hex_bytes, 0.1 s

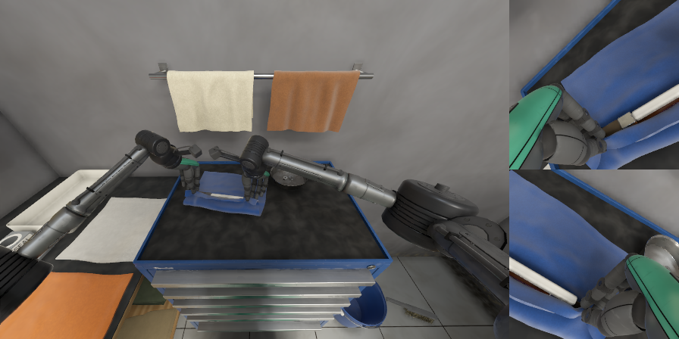R -21 418 398, -12 97 -19, 17 21 96, 0, tips 14 37 125, 22 50 126, 4 51 125, -13 47 122, -28 49 110. L -208 416 430, 5 97 -22, -19 -20 -96, 0, tips 14 -37 126, 19 -52 126, 3 -51 125, -12 -47 122, -28 -49 110. Base. Head 0 36. Camera 578, 0 61 79, 100 0 0

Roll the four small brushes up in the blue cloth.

800800800800800800FFF800800800800800800800800800800800800800800800800800800800800800FFF800800800800800800800800800800800800800800800800800800800800
